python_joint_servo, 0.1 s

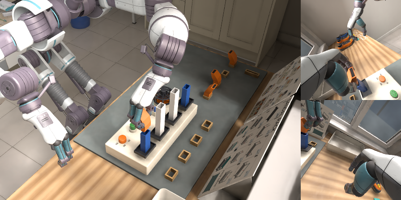R joints 147 92 -92 107 -103 77 -151, 641 -623 236, 0 0 -100, 97 -26 0, 45, tips 22 26 153, 30 90 155, 6 91 155. L joints 137 -10 -85 48 116 -69 -34, 791 -369 262, 0 0 -100, 0 100 0, 37, tips 22 -29 153, 34 -85 155, 9 -86 154. Torso joints 291. Base. Camera 1240 -1025 1077, -40 62 -68, 83 55 1
right.servo_j([2.569, 1.609, -1.607, 1.866, -1.802, 1.340, -2.629])
right.gripper.move(0.045)
right.move_thumb(0.022, 0.026, 0.153)
right.move_index(0.030, 0.090, 0.155)
right.move_middle(0.006, 0.091, 0.155)
left.servo_j([2.392, -0.168, -1.476, 0.830, 2.022, -1.200, -0.592])
left.gripper.move(0.037)
left.move_thumb(0.022, -0.029, 0.153)
left.move_index(0.034, -0.085, 0.155)
left.move_middle(0.009, -0.086, 0.154)
torso.move(0.291)
base.move(0.000, 0.000, 0.000)

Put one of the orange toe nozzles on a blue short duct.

right.servo_j([2.568, 1.610, -1.607, 1.865, -1.802, 1.338, -2.630])
right.move_thumb(0.021, 0.026, 0.153)
right.move_index(0.030, 0.090, 0.154)
left.servo_j([2.395, -0.187, -1.482, 0.798, 2.021, -1.224, -0.598])
left.gripper.move(0.022)
left.move_thumb(0.024, -0.048, 0.148)
left.move_index(0.033, -0.075, 0.152)
left.move_middle(0.008, -0.076, 0.151)
